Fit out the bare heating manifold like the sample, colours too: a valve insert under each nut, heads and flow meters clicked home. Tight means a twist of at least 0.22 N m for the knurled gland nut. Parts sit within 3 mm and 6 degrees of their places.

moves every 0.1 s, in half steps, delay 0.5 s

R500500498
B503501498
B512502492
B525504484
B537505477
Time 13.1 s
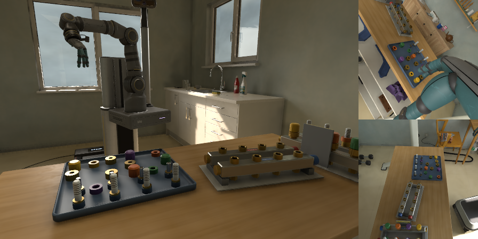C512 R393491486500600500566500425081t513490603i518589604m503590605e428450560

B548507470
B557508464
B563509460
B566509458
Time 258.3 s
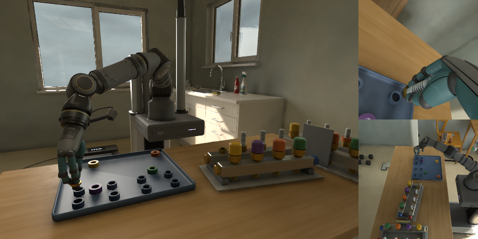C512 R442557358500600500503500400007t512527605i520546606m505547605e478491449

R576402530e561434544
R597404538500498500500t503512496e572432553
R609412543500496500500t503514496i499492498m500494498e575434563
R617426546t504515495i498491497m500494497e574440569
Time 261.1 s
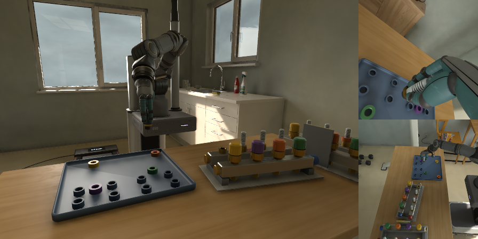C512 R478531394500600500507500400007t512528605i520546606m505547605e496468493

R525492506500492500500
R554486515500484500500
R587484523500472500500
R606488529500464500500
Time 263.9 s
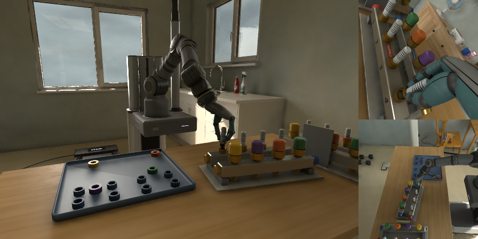C512 R534549409500600500580500439007t512528605i520546606m505547605e501471494

R498516498
R498518498
R498518500
R498518500
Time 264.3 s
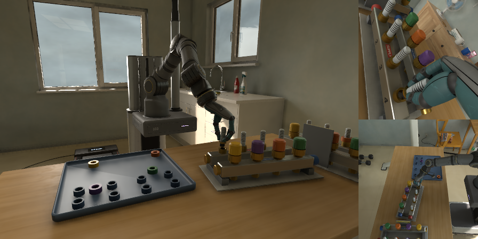C512 R534549409501600500580499439007t512528605i520546606m505547605e501471493

R498522500
R498524498
R498526498
R498532498
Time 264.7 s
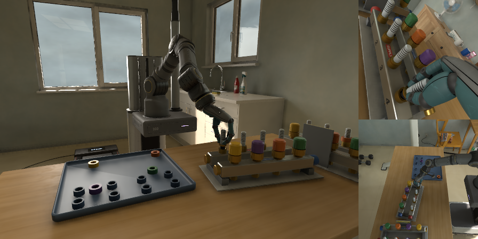C512 R534551409505600501579496439007t512528605i520546606m505547605e500471492

R498532498
R498532498
hold
R498528498
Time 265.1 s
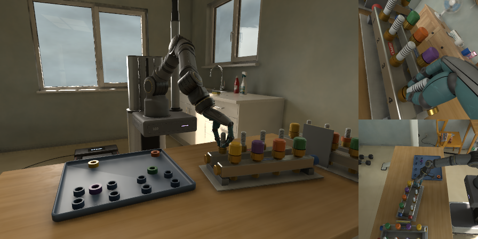C512 R534553409506600501579496439006t512528605i520546606m505547605e500472491

R498516498
R498504498
R498498498
R498494498
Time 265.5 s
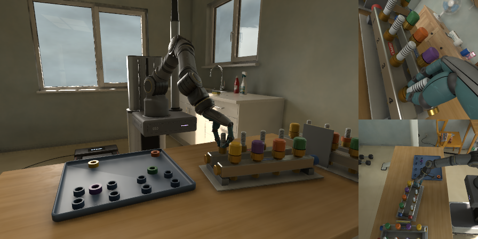C512 R534554409507600500579495439006t513527605i520546606m505547605e500473490

R498494498
hold
hold
R498494498t501512496i498492497m500495497
